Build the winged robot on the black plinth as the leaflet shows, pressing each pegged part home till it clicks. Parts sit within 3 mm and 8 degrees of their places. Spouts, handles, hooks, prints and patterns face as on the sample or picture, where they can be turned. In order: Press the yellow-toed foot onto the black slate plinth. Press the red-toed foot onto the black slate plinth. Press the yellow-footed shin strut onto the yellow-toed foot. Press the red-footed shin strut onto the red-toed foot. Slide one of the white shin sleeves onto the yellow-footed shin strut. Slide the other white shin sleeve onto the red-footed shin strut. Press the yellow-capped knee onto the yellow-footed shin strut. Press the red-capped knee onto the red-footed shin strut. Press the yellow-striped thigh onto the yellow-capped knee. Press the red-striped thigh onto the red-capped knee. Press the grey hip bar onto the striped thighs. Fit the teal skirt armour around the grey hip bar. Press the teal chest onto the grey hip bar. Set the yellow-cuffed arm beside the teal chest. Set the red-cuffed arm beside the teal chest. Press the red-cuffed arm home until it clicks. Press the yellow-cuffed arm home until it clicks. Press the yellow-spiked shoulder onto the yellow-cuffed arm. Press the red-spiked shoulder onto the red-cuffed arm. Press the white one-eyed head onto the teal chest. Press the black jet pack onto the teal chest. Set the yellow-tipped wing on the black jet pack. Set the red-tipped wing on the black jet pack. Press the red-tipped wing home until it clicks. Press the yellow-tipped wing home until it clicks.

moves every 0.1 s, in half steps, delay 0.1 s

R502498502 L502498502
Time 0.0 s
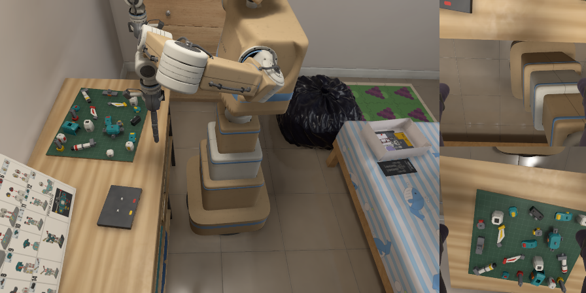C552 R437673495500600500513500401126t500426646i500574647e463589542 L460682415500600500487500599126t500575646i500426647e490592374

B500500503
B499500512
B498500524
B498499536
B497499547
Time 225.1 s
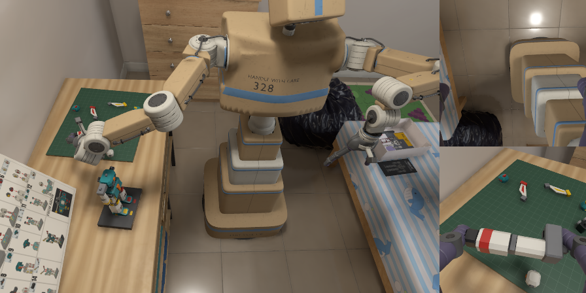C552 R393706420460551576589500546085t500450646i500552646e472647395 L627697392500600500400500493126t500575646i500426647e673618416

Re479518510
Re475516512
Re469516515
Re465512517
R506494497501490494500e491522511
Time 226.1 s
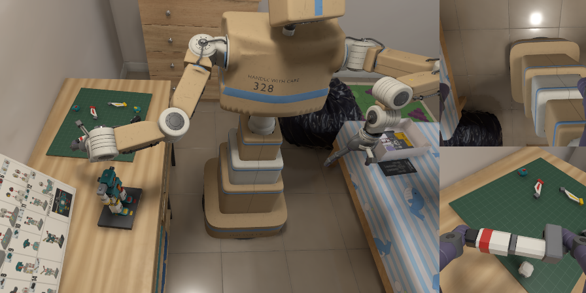C552 R396705414447555565571487569085t500450646i500552646e479664396 L627697392500600500400500493126t500575646i500426647e674618416

R516494475511446485500
R516492475513444487500
R518492476515444489500
R518492478517444492500
R516494481518446494500
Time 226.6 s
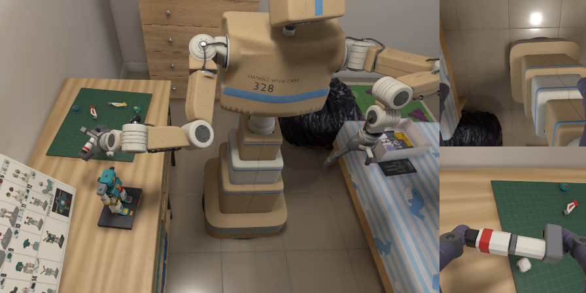C552 R400704405428558538526471592085t500450646i500552646e496677399 L627697392500600500400500493126t500575646i500426647e673618416

R516494481520446496500
R519496482520446500500e533542531
R521494482520446502500e531542535
R521494482523446506500
R519494484523448508500
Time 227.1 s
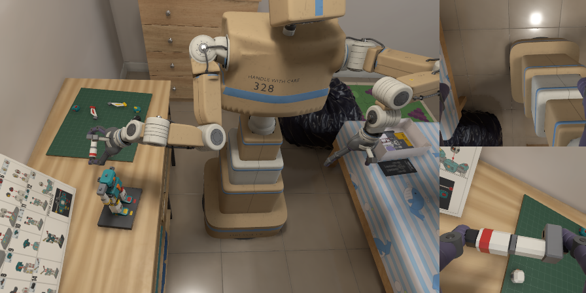C552 R404703399418556510480455587085t500450646i500552646e506688406 L627697392500600500400500493126t500575646i500426647e673618416

R521496486521448510500
R521494486521448512500
R521496488521450516500
R523496488522450520500e502558576
R525494490522450522500e486568596
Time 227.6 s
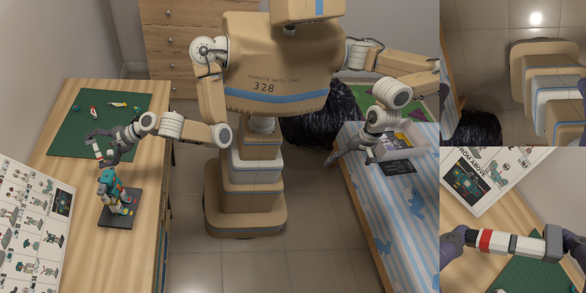C552 R410702394415548480450436558085t500450646i500552646e512698418 L627697392500600500400500493126t500575646i500426647e673618416

R523494492520452524500e477564608
R523494492520454528500e471560627 L500498502
R526496494521454530500e462554648
R528496494519456533500
R532496493517456535500
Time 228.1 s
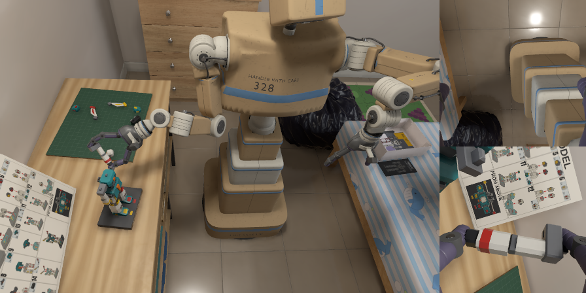C552 R416701390419535453451415521085t500450646i500552646e507714447 L627697392500600500400500493126t500575646i500426647e673618416

R533494491515456537500
R533496489515456539500
R535496487514460541500
R539498483512460543500
R530500475507468538500
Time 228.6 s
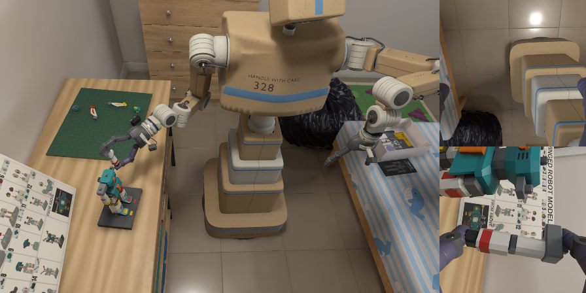C552 R425700387432520429480402491085t500450646i500552646e491713485 L627697392500600500400500493126t500575646i500426647e673618416

R513506467504482522500
R502506472501492510500
R499502486
hold
hold
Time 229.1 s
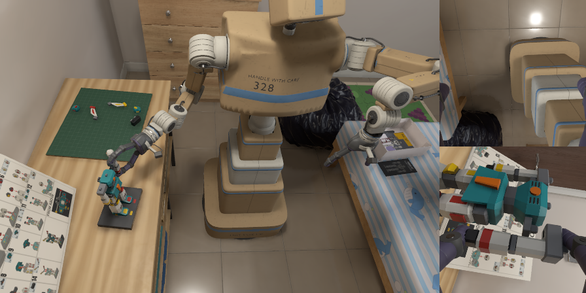C552 R429702380441512420500401485085t500450646i500552646e485711489 L627697392500600500400500493126t500575646i500426647e673618416

hold
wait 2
R498496500
hold
R498498500
hold
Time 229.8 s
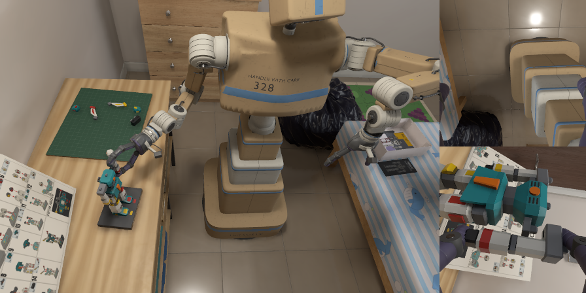C552 R429702380441512420500401485085t500450646i500552646e484710489 L627697392500600500400500493126t500575646i500426647e673618416

hold
R500498498498498500500
R500500496
R500502498
R500504500
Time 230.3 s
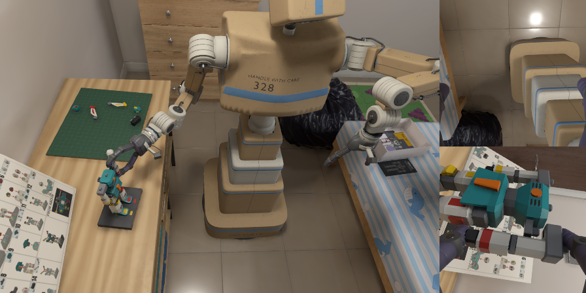C552 R429702379442511420500401486085t500450646i500552646e483710489 L627697392500600500400500493126t500575646i500426647e673618416

R500506502
R500506502
R502506502
R502506502
hold
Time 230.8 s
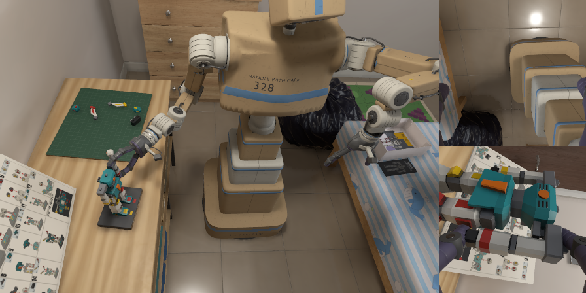C552 R429704379442511420500401486085t500450646i500552646e484710489 L627697392500600500400500493126t500575646i500426647e673618416

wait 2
R500498502
Rt500539492i500441482
Rt500514500i500478499
R500498502t500499500i500501500
Rt500497500i500503500
Rt500495500i500504501
